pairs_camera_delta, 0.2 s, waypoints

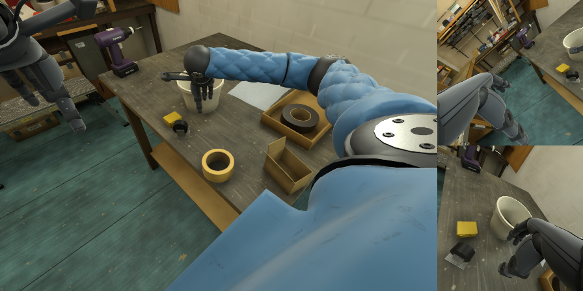R -62 -150 680, 0 66 75, 2 -75 66, 52, tips 17 13 123, 27 81 125, 6 81 124, -16 81 121. L -258 -64 329, 0 66 75, 69 54 -48, 96, tips 17 13 122, 29 -106 123, 6 -107 125, -18 -107 121. Camera 552, 0 -66 -75

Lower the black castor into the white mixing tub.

R: position x=-49 y=+7 z=-10 rotation rx=+0.1 ry=-0.1 rz=+0.0 grip=-1 thumb thumb_x=+0 thumb_y=+0 thumb_z=+0 index index_x=+0 index_y=+0 index_z=-1 middle middle_x=+0 middle_y=+0 middle_z=+0 ring ring_x=+0 ring_y=+0 ring_z=+0 | L: position x=+0 y=+0 z=+0 rotation rx=+0.1 ry=+0.0 rz=+0.0
